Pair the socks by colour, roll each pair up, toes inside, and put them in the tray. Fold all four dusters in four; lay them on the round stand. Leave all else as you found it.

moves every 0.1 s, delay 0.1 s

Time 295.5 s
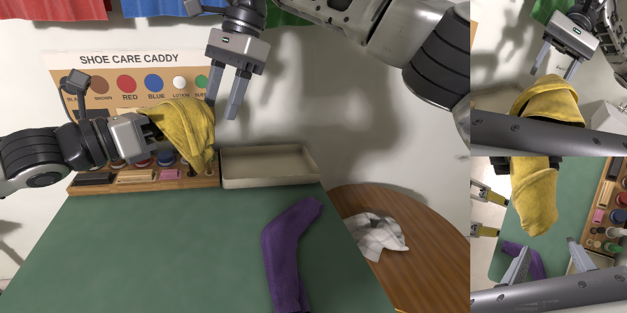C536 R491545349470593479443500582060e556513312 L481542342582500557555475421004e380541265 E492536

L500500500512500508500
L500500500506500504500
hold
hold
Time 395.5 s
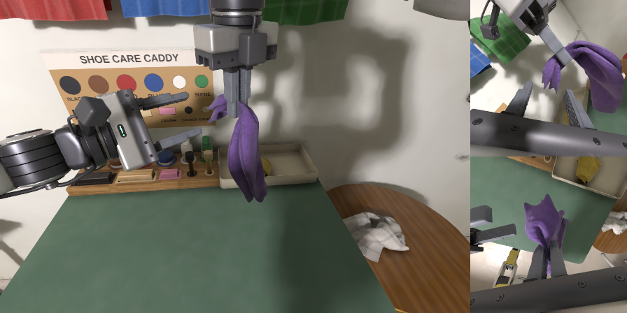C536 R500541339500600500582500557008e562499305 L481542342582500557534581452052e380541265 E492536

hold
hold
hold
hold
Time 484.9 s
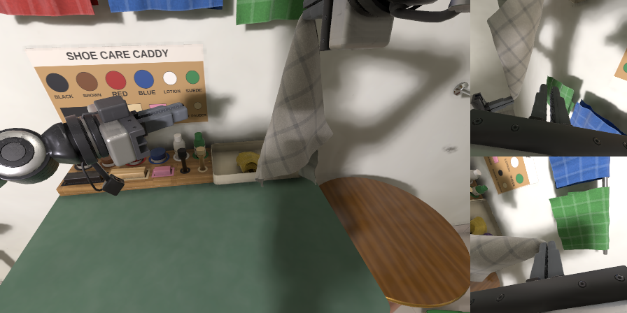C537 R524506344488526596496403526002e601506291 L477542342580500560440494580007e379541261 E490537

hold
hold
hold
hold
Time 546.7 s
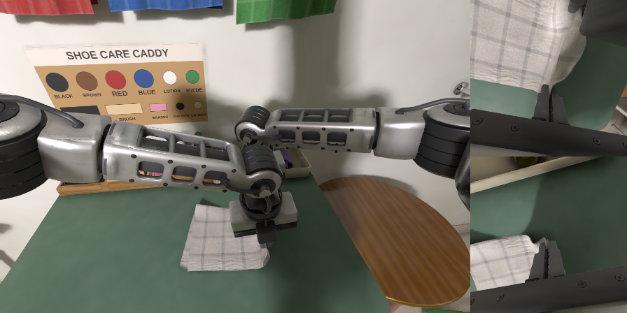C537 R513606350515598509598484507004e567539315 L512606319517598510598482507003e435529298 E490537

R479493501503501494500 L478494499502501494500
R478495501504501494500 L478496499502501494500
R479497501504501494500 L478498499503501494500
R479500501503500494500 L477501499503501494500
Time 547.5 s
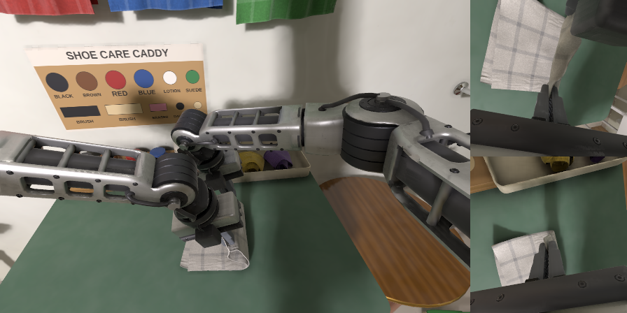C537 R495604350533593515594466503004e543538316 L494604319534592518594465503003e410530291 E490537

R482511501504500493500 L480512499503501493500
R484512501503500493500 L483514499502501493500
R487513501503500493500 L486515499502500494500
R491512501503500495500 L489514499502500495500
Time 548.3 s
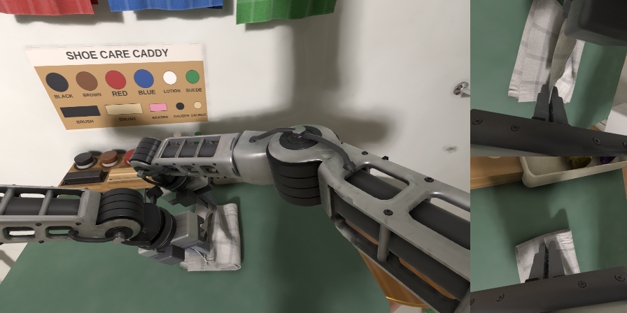C537 R484612350547586520588452499004e520545308 L483613319548584524587451500003e395539281 E490537

hold
hold
R499502501501499499500 L499503499500501499500
R498504500501499498500 L497505499500501498500
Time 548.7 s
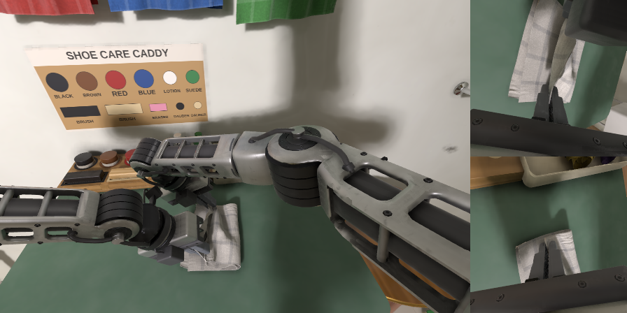C537 R484612350547586521588452499004e520545308 L483613319548584524587450500003e395539281 E490537

R497507500502500497500 L495508499501500496500
R497509500502500496500 L494509500501500495500
R496508500502499496500 L494509500501500496500
R497505500502499497500 L496507500501500497500
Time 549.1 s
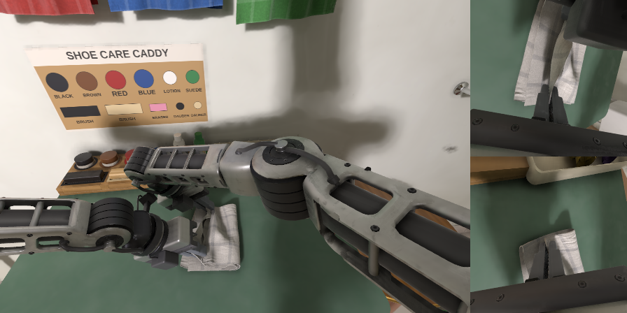C537 R482616350552582523585447499004e514548304 L480616319554580525583444499003e391542277 E490537

R499503500 L498504500
hold
hold
hold
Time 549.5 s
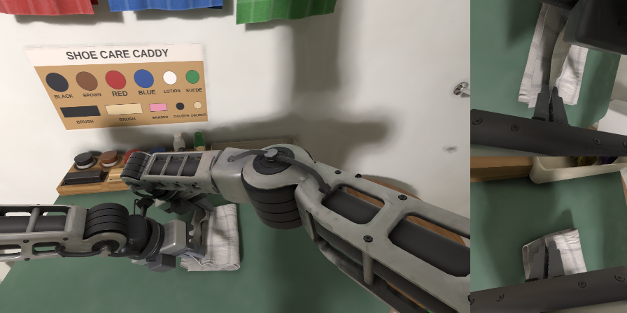C537 R482616350553582524584446499004e513549303 L480617319555579526582443498003e391543277 E490537

R500498500500500499522 L499499500500500500522
R499497500 L498497500500500499500
R498496499499501500500 L496498500
R497497499499501500500 L497498500
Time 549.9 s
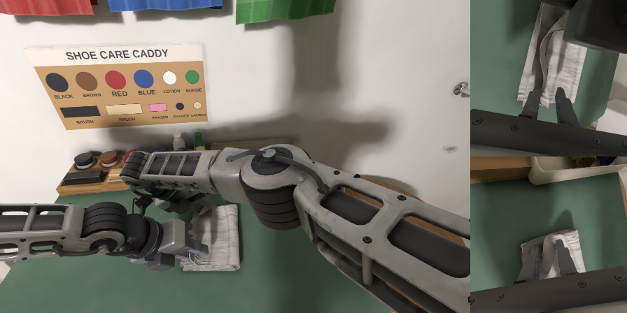C537 R482616350553581524584445498026e512549303 L479616319556579526582443498024e390542276 E490537

L498498500
R499499499
hold
hold
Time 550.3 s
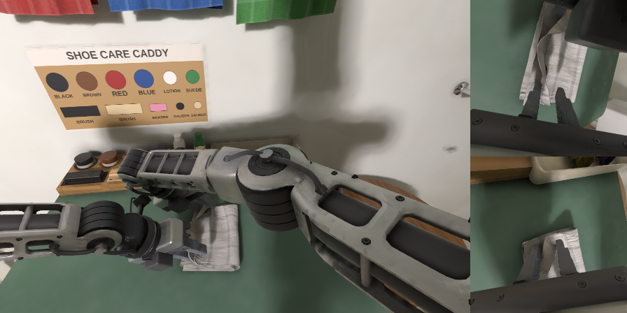C537 R481615350554581523584445498026e511549302 L479615319556579526582443498025e390542276 E490537

hold
R498498499 L498497500
R496496498 L496495499
R494493497 L495492497e495492496
R494491496500499500500 L494490496e494490495
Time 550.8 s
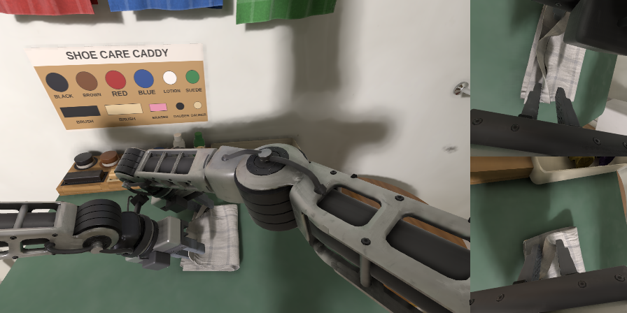C537 R480614349554581523584445498026e511548302 L478614319556579526582443498025e389541275 E490537

R494489496 L494489497
R495488497 L495488496
R496487497 L496487497
R497487497 L497487497
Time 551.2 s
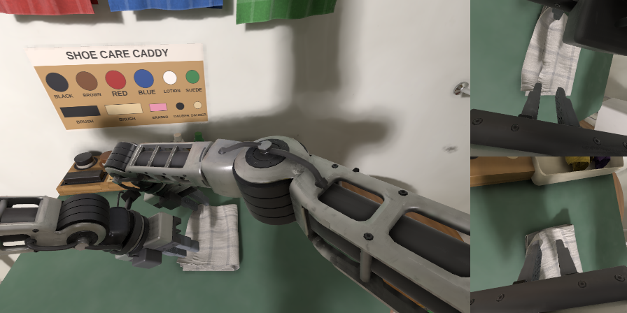C537 R478608347553581523584445499026e510545302 L475608317556579526582443498025e386536272 E490537

R498490498 L498490498
R499493498 L499493498
R500496499 L499496499501499500500
L500499500
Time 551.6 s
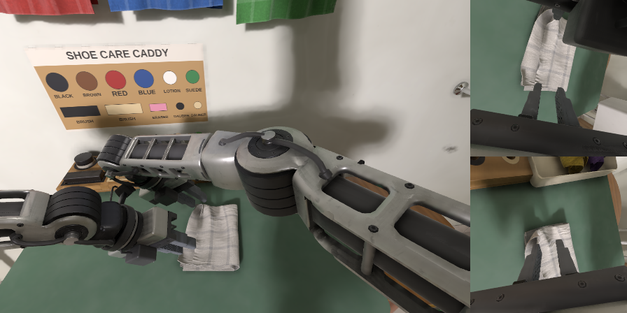C537 R477605347553581523584445499026e511543303 L474605316556579526582443498025e385535271 E490537

hold
hold
R501500501500500502475 L502500501499501501476
R502500502500500504500 L505501502499501504500
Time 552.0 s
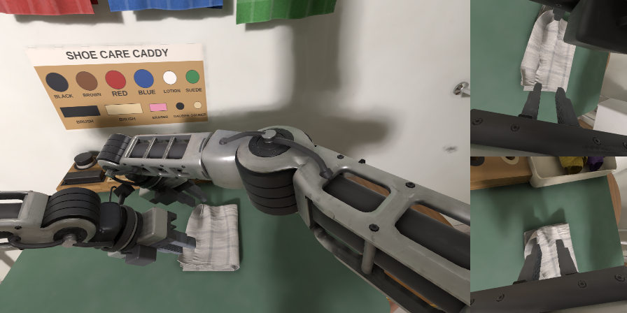C537 R477604347553582523584446499026e512542304 L475605317555579526582443498025e385534271 E490537

R504500504499501505500 L508501503499501506500
R505501505499501507500 L509501502498500508500
R505501505499501508500 L509501502498501509500
R506500504498501509500 L509501503498501509500
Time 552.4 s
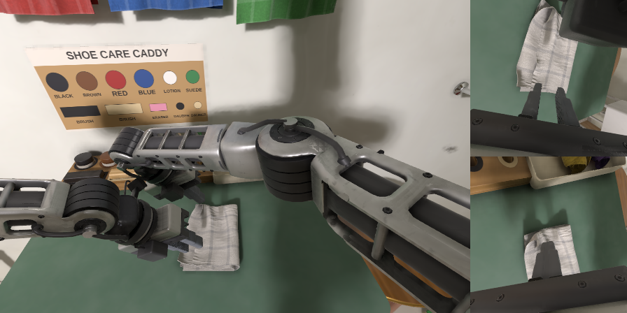C537 R479605348546586522588453498000e517541307 L478605317548584524587451499013e389533276 E490537

R506501503498500509500 L509502503498501509500
R506501503499500509500 L509501502498501510500
R506501503499501508500 L508501501498501510500
R506500503499501508500 L508501501498501509500
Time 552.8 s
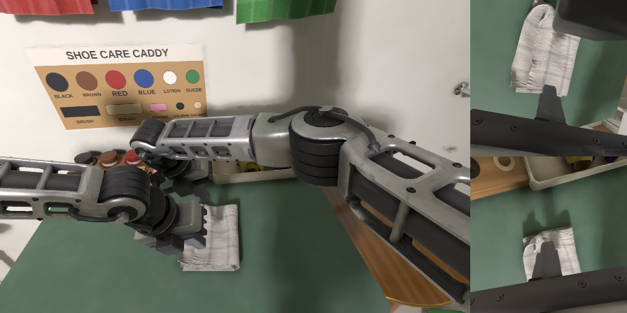C537 R481605350534592520594466499000e527540312 L482605318535591521593464498000e398530283 E490537

R505501503498501509500 L507502501498501509500
R505501503498501509500 L507502502498501509500e523492513
R506502502499500508500 L508503501498501509500e523492512
R507504501499500507500 L508504500498501507500
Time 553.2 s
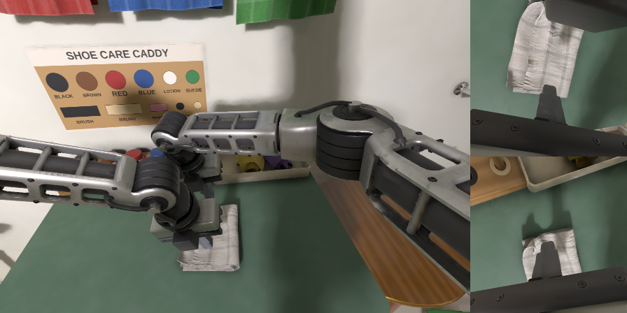C537 R484605351522596518597478498000e536540314 L485607319523596518597477498000e407527289 E490537

R508512501 L508510500499500504500
R507519500 L507516501
R504522500500500500500 L505520500
R503521500 L503520500
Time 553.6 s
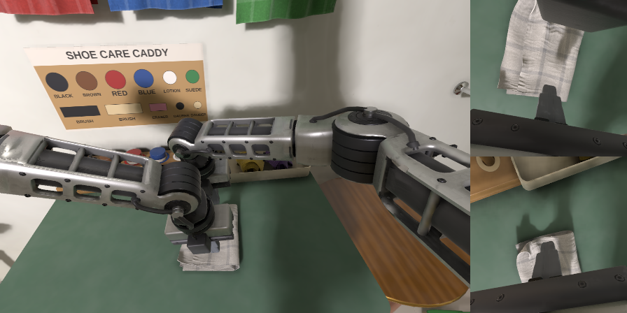C537 R487611351518597517598483498000e542543315 L488611319518597517598482498000e415528293 E490537

R501517500 L500516499
R499511500 L498512499
R498505500 L499506500
hold
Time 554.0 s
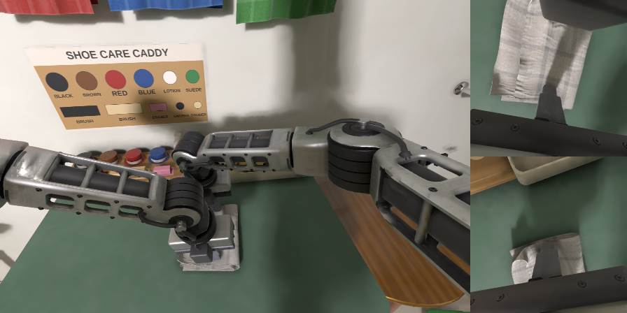C537 R487617351517597517598483498000e542546315 L488618319518597517598482498000e416532293 E490537

hold
R500500500
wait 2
R499500500 L498500500
R496500500 L496500500
R494500500 L494500501
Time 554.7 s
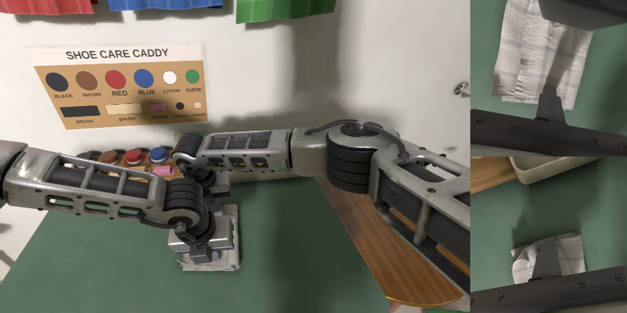C537 R486618351517597517598483498000e541547314 L488618319518597517598482498000e416533293 E490537

R493500500 L493500501500500501500
R492500500 L492500500
R491500499 L492501500
R493500500 L494501500
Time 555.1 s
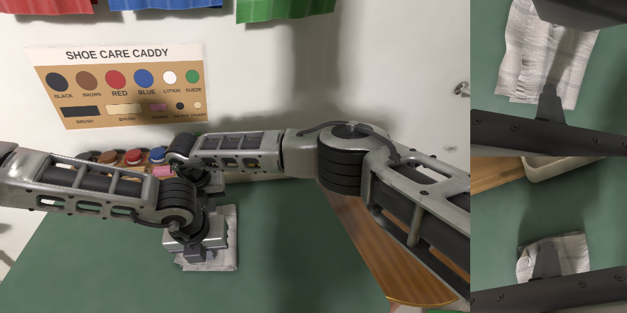C537 R483618351517597517598483498000e538547314 L485618319517597517599483498000e414532292 E490537

R495500500 L496500500
hold
hold
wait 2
R500495500 L499493500500500500526
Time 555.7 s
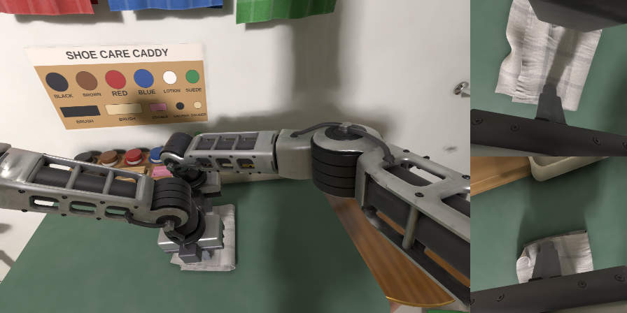C537 R481618351517597517598483498000e536547313 L483618319517597517599483498000e412532292 E490537

R500489500 L498484500
R500485500 L497475500500499500500
R500484500 L495471500500496500500
R500488500 L493475500499491500500
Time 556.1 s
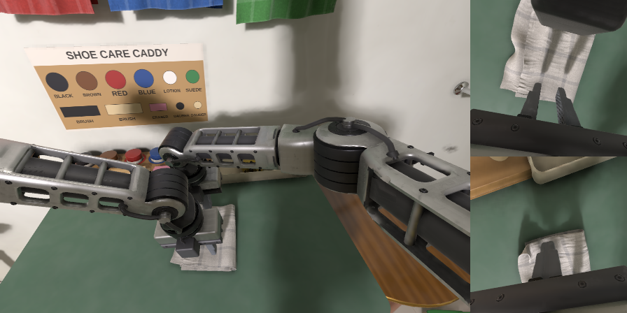C537 R481614351517597517598483498000e537545314 L483612319517597517599483498026e410528291 E490537

R499493500 L491482500498486501500e498486497
R499496500 L489487500497484501500e498487497
R500496500 L488489500497484501500
R500497500 L487490500497484501500
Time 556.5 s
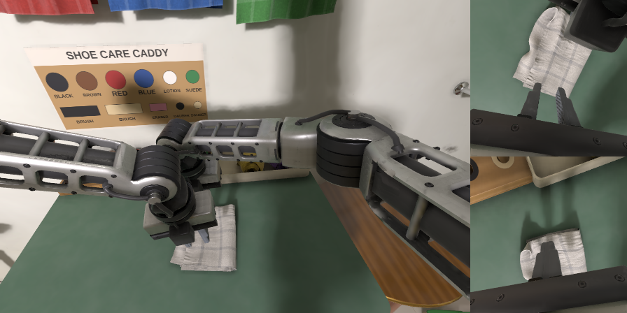C537 R481610351517597517598483498000e537543314 L478602319512598517597484520026e407521288 E490537

R500498500 L486491501497484501500
R499498500 L485492501496484501500
R499498500 L484493501497484501500
L484494501497484501500
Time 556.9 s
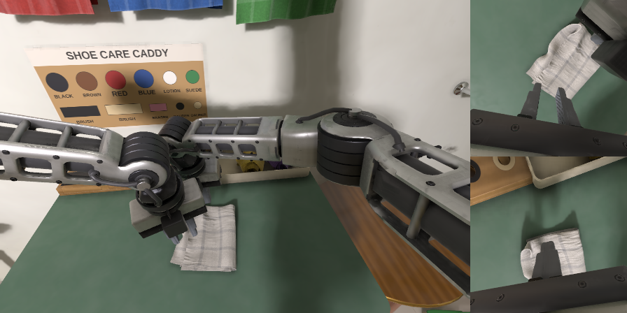C537 R481609351517597517598483498000e537542314 L473599319508599515590487541026e405520287 E490537

R500499500 L483494501497484501500
R500499500 L483493502497484501500
R500498500 L484493502497484501500
L485493502497484502500
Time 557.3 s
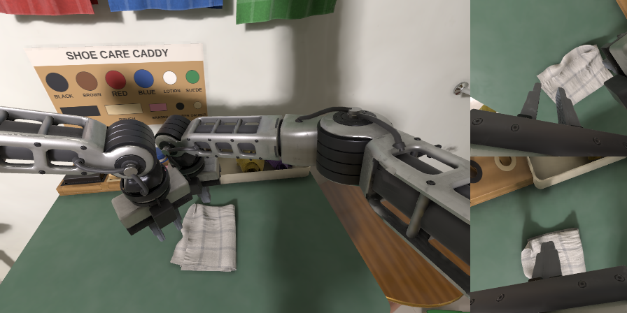C537 R481608351517597517598483498000e537542314 L465596320503599512578490562026e402518284 E490537

R500499500 L485492502497484501500
R499499500 L486491503501484499500
L487490505505485498500
R499499499 L487490505507486498500
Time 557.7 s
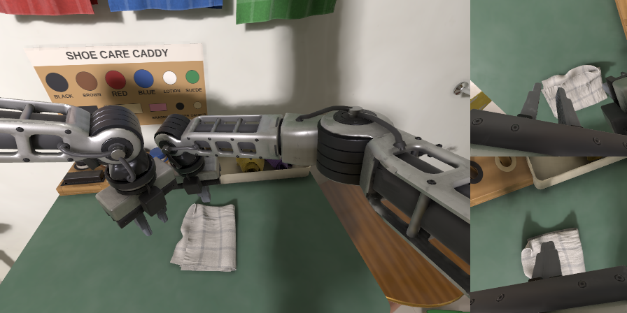C537 R481608351517597517598483498000e537542314 L458592321500599511558491581026e397516281 E490537

R500499500 L487490506508487497500e488492487
R500499500 L487489507508487497500
R500499500 L486489507508486497500
R500499500 L486489508508486497500
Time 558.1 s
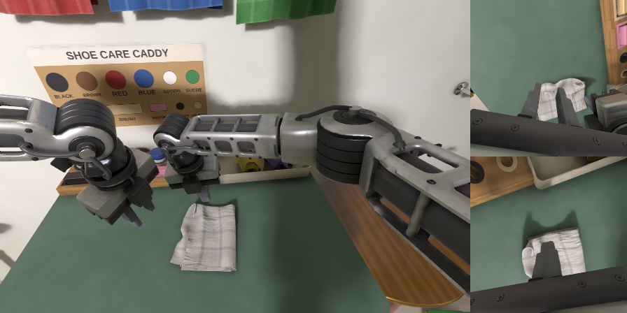C537 R481607351517597517598483498000e537542314 L453587324501597523540479589026e392513275 E490537

R500499500 L486489508508486497500
R500499500 L486489508509486497500
R499499500 L486489508509487496500
R499499500 L486489509508487496500
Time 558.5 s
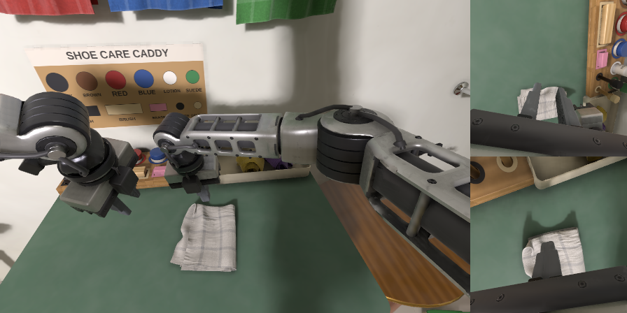C537 R481607351517597517598483498000e537541314 L446582327500594535519466592026e387513269 E490537

L486488509508486497500
L486488509508486498500
L487489508507488497500
L490492507506491498500
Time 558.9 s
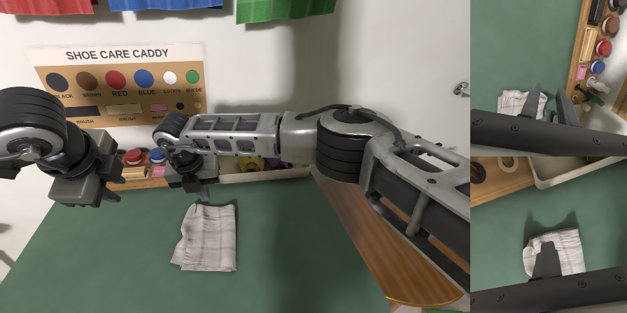C537 R480607351517597517598483498000e537541314 L441578331497589545501455590026e385512267 E490537

L493494505504493499500
R500499500 L496497502502496499500
hold
hold
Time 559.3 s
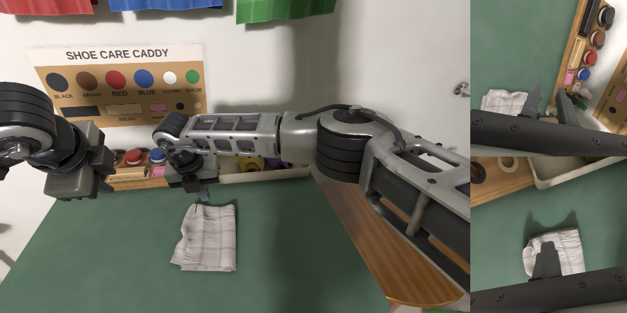C537 R480606351517597517598483498000e537541314 L438575333494587550490450586026e383513264 E490537

hold
R503501497499500501540
R506500494498500502540
R509500491498500504540
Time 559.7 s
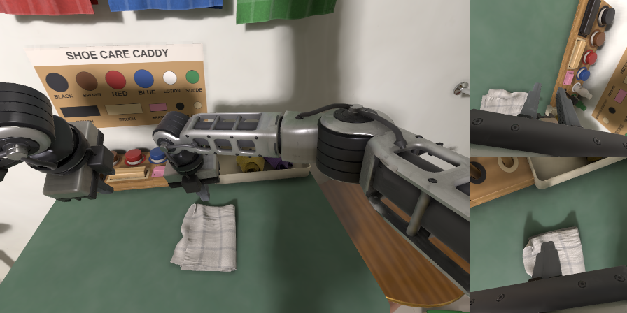C537 R481607350517597516599484498016e539541315 L438575333494587550490450586026e384513265 E490537

R511500489497500505521
R512501487496500506500
R512500486495501506500
R512500485495501506500
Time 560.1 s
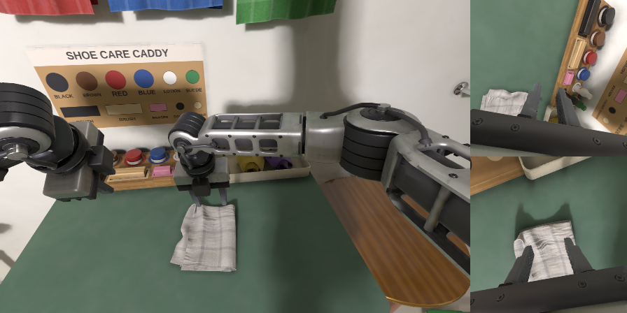C537 R486607345509599512600491499052e550542316 L438575333494587550490450586026e383513265 E490537

R510501485495500507500
R509503485496500506500
R509504485496500505500
R508508486497500505500
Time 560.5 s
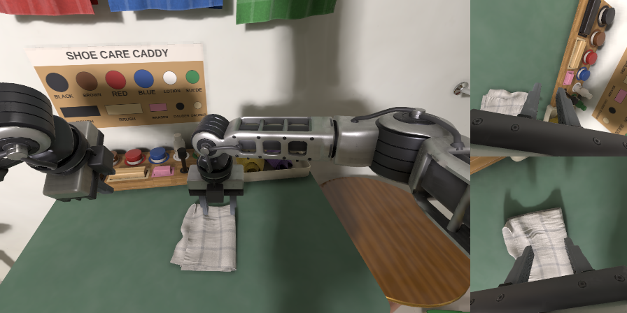C537 R490607339500600506600500498052e558544315 L438575333494587550490450586026e383513265 E490537

R507512487497500505500
R504515489497500505500
R503517492497500504500
R502518496
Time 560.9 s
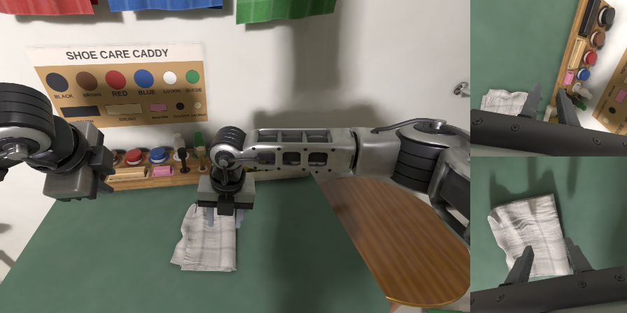C537 R493613333492600501600508498052e566549313 L438575333494587550490450586026e383513265 E490537

R500518499500500501500
R499514500
R500510500
R501505500
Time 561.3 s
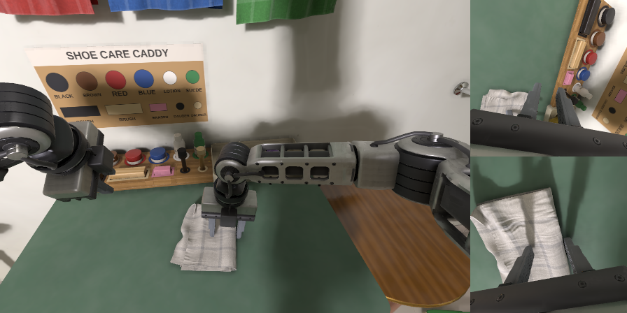C537 R493619333490600500600510498052e566552313 L438575333494587550490450586026e383513265 E490537

hold
hold
hold
L500500501
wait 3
R500504500500500500497
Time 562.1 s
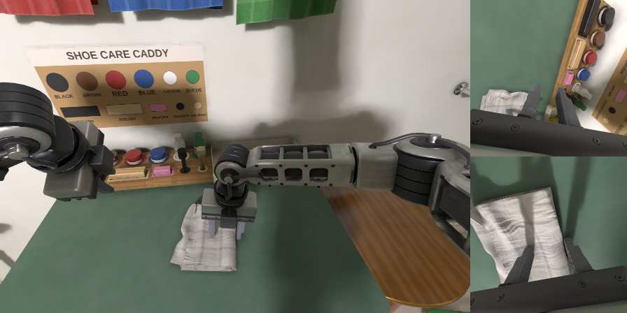C537 R493619333491600500600509498052e566552313 L438575333494587550490450586026e384513265 E490537

hold
R499503500500500501497
hold
R498503500500500501497
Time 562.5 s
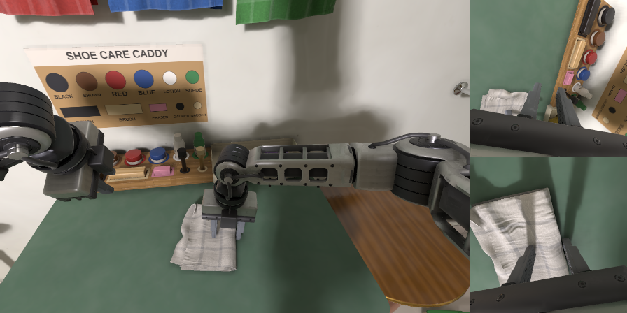C537 R493620333492600500600508498047e566552313 L438575333494587550490450586026e383513265 E490537

hold
R498503500500500501497
hold
R498503500500499502497
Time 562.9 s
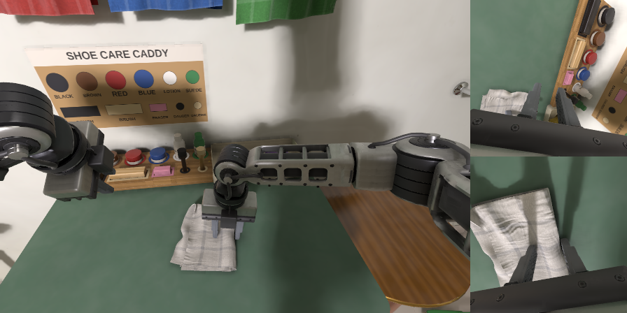C537 R493620333492600500600508498042e566552313 L438575333494587550490450586026e383513265 E490537

hold
R498503500500500501497
hold
R498503500500500501497
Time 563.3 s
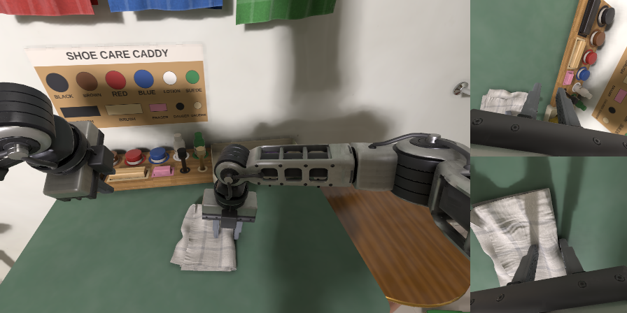C537 R493620333491600500600509498037e566552313 L438575333494587550490450586026e383513265 E490537

hold
R499502500500500501497
Re499498501
R499502500500500501497
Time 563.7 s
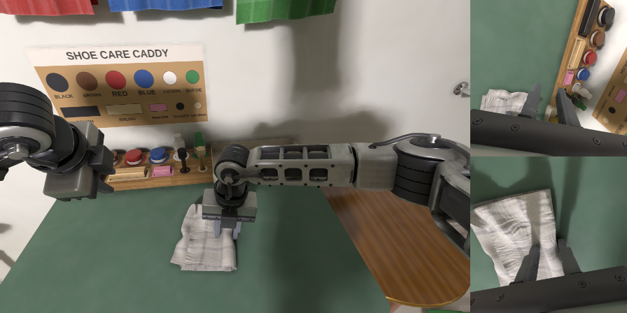C537 R493620333491600500600509498032e566551313 L438575333494587550490450586026e383513265 E490537

hold
R499502500500500501497
hold
R499502500500500500497
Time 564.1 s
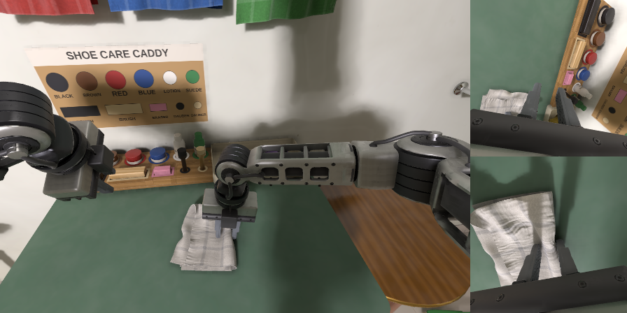C537 R493620333490600500600510498027e566551313 L438575333494587550490450586026e383513265 E490537

hold
R499502499500500500497
hold
R500502499500500500497
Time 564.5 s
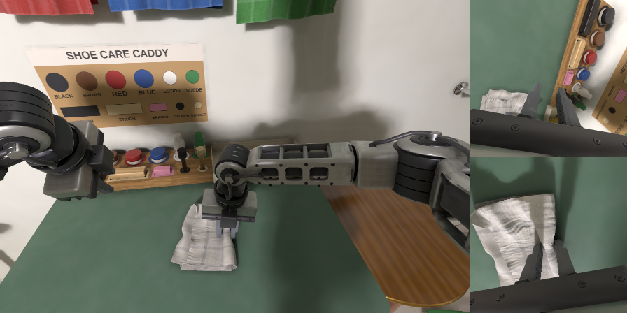C537 R493620333491600501600509498022e566551313 L438575333494587550490450586026e383513265 E490537

hold
R500502500499500500497
hold
R500503499500500500497
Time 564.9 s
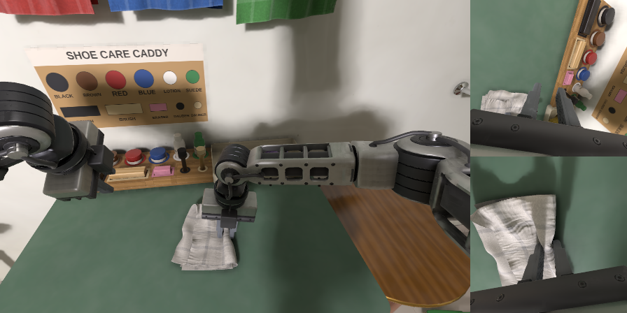C537 R493620333490600500599510498017e566551313 L438575333494587550490450586026e384513265 E490537

hold
R501502499500500499497
R501503499499500499500
R501503500499500499497
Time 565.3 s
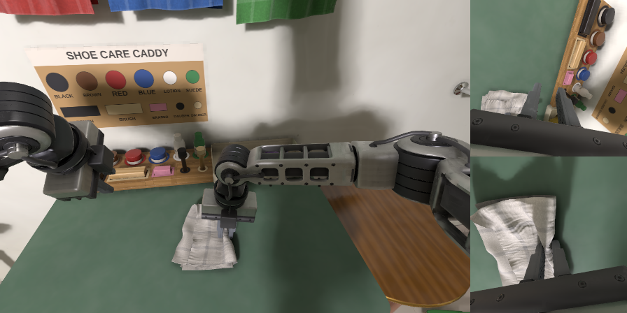C537 R493620333490600501599510498013e566551313 L438575333494587550490450586026e384513265 E490537

hold
R501503499500500500497
hold
hold
